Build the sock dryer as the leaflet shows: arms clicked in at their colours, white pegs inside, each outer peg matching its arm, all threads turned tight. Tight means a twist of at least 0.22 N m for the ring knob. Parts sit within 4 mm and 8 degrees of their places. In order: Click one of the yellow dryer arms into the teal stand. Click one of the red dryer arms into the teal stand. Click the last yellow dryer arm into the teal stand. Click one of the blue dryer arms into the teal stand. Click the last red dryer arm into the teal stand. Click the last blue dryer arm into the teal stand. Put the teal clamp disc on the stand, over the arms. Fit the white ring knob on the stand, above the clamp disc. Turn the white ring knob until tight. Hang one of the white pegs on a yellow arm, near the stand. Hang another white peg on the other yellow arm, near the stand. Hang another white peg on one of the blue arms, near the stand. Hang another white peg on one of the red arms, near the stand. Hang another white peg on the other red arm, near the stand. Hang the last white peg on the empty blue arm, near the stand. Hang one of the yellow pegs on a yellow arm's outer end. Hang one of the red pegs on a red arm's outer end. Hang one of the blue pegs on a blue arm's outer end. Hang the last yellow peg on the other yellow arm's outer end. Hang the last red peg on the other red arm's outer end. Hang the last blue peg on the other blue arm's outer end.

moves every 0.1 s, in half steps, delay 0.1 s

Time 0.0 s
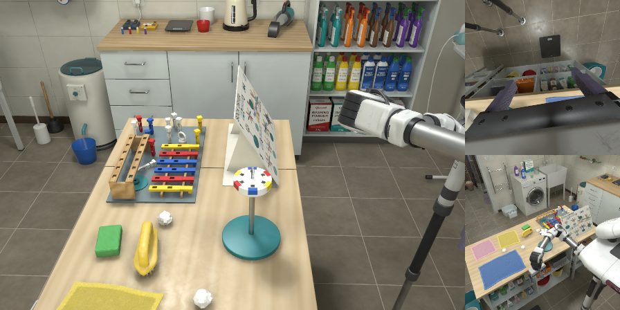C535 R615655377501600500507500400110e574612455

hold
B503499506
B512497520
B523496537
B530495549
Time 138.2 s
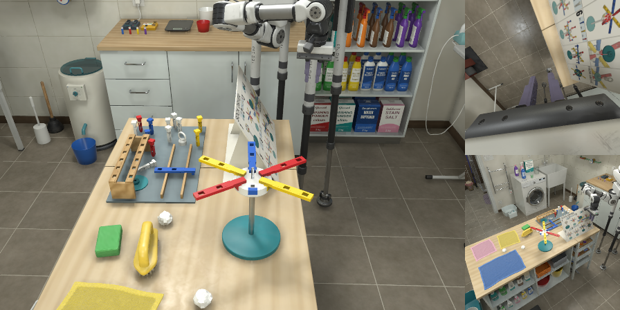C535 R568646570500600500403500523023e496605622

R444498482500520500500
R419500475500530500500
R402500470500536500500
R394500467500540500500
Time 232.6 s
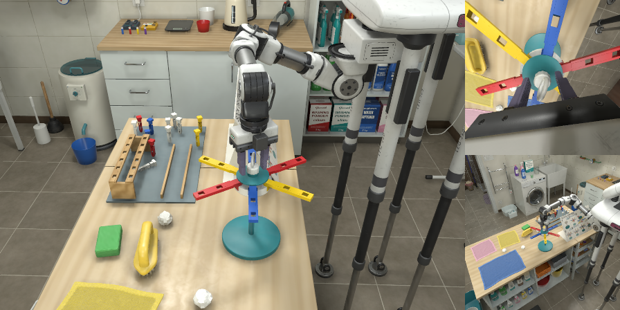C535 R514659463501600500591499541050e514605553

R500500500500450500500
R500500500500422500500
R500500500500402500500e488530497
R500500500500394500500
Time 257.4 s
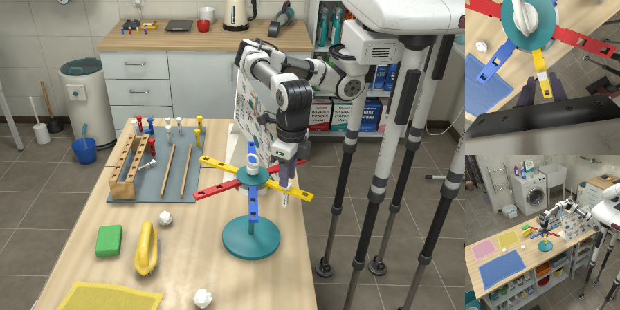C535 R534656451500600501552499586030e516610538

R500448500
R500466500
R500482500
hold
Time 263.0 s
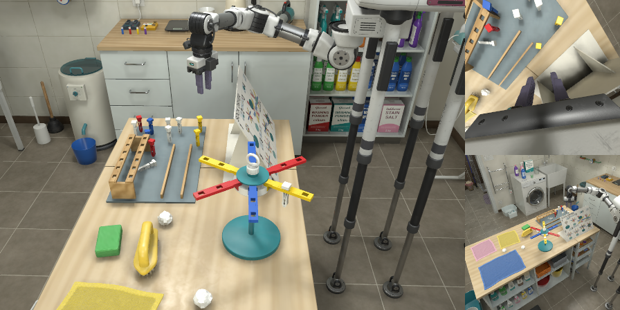C535 R475659580501600500558499582033e524618653

R436570563500494500500
R438570563500494500500
R440572561500494500500
R440572561500494502500
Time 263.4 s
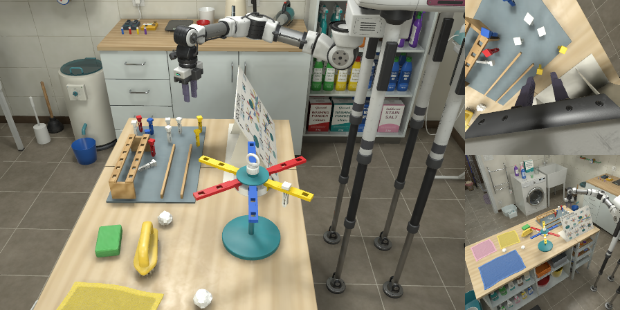C535 R461674594501600500554499584033e524626658

R444568556500494502500
R453562547500494502500
R471550529
R489534511
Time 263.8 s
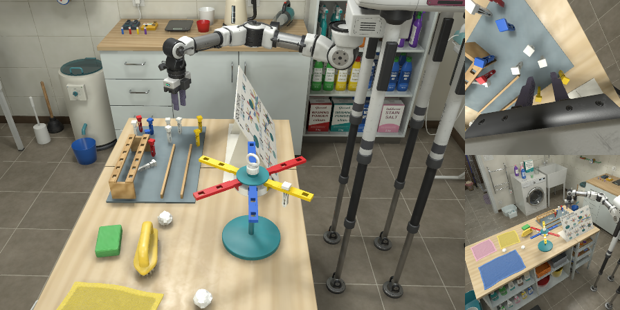C535 R449689606500600500550500587033e522634659

R498518502
R500504500500500500500
hold
hold
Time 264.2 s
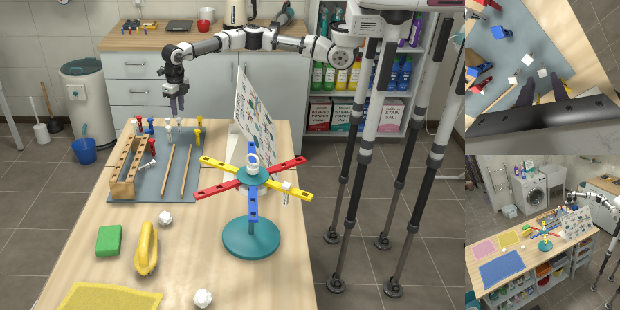C535 R448694607500600500550500587033e522637659

hold
hold
hold
R500498498
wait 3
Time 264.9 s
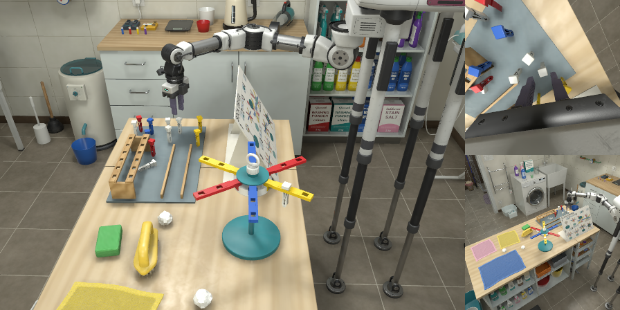C535 R448693607500600500550500587033e522636659

R502512500500496500500
R502522500500492500500
R500530500500492500500
R500534500500492500500
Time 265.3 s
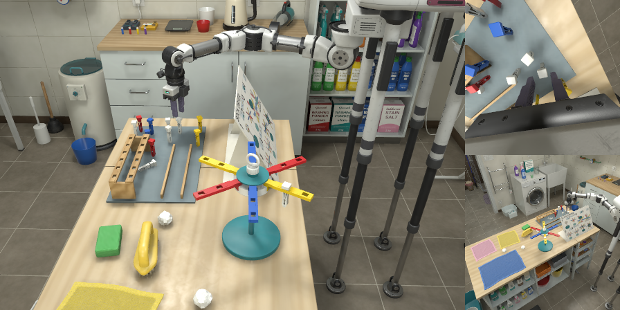C535 R448696607500600500546500589033e522638659

R500532500
R500524502
R500512500
R500504500
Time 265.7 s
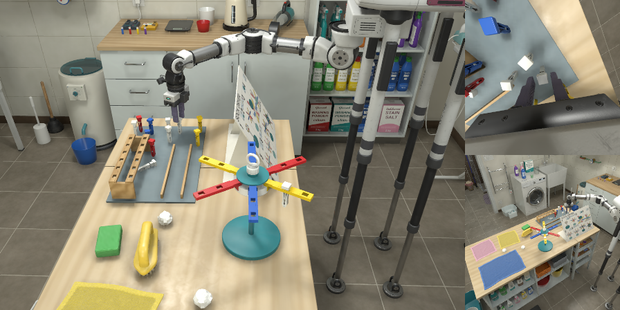C535 R448702607500600500544500590033e522641659

hold
R500500500500500500467
hold
hold
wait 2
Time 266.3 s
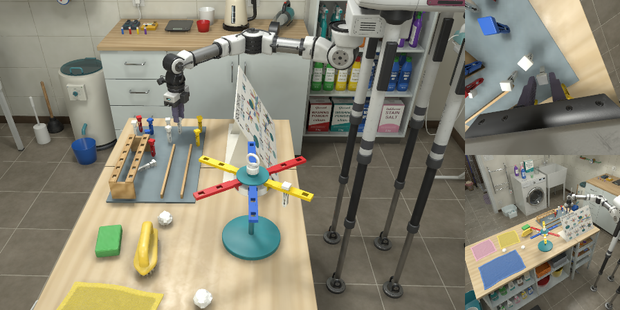C535 R448702607500600500544500590020e522641659

hold
R500494500
R500482500
R504460498
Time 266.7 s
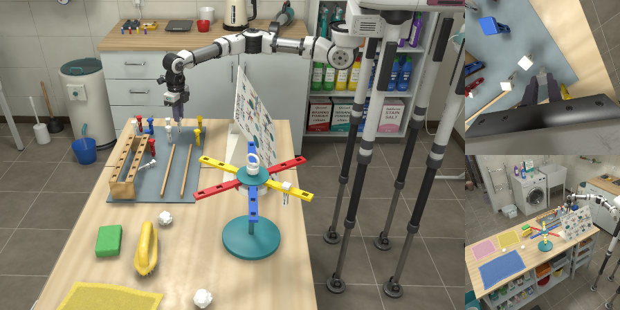C535 R448702607500600500544500590019e522641659

R507436493
R520422480500504500500
R536420458500508500500
R549424447500510500500
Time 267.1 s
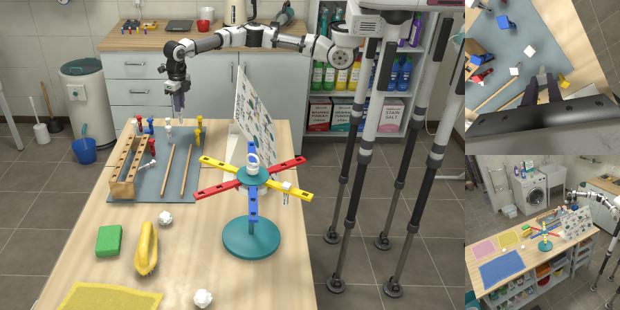C535 R451688604499600500546500589019e523634659

R552424442500512498500
R552424442500512498500
R552424442500510498500
R552426442500510500500e502466478
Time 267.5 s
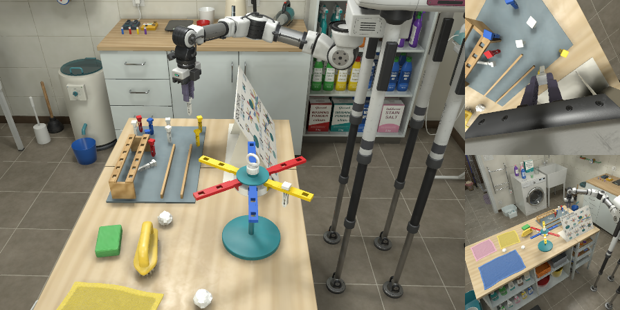C535 R462671591500600500553500585019e524625658

R552424442500512500500
R550424442500512500500
R552424442500510498500
R552424442500510498500
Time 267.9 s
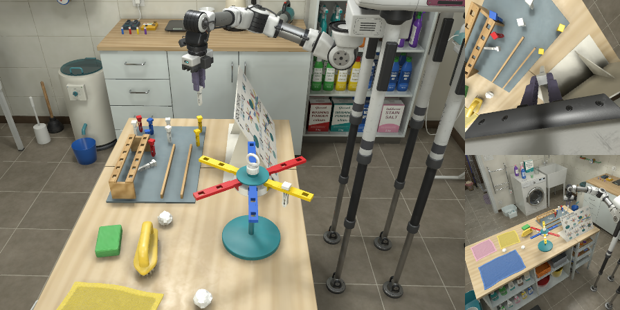C535 R474654579499600500560500580019e524617652

R552424442500512500500
R548428445500512500500
R545436451500510500500
R536450462500506500500
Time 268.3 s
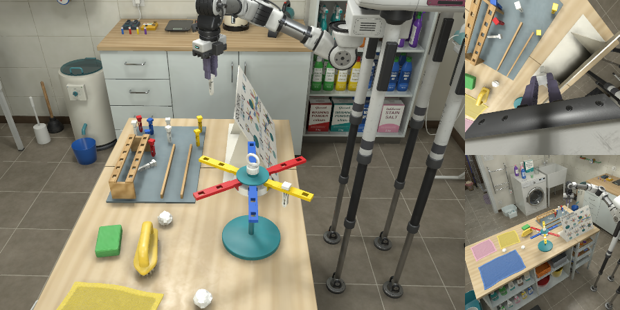C535 R485638567500600501567500574019e526607643

R523468475500504500500
R511484487
R503494494
hold
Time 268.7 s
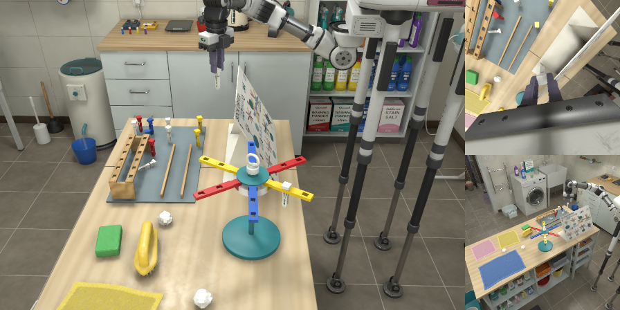C535 R489632562500600501569500573019e528603638

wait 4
R498502502
hold
hold
hold
